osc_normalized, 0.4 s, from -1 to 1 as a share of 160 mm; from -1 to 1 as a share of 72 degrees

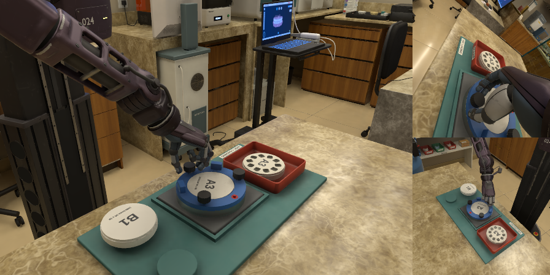R 442 -153 66, -1 -2 -100, 70 72 -2, 32, tips 12 17 105, 20 62 106, 6 62 105, -9 34 56, -18 33 50. Base. Camera 699 -678 427, -34 82 -45, 92 39 0

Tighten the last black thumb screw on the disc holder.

[0.002, 0.000, 0.002, -0.001, 0.000, 0.004, 0.37, -0.004, 0.032, 0.000, 0.000, -0.048, 0.003, 0.000, -0.031, 0.000, 0.000, 0.000, 0.000, 0.000, 0.000, 0.000, 0.000, 0.000, 0.000]
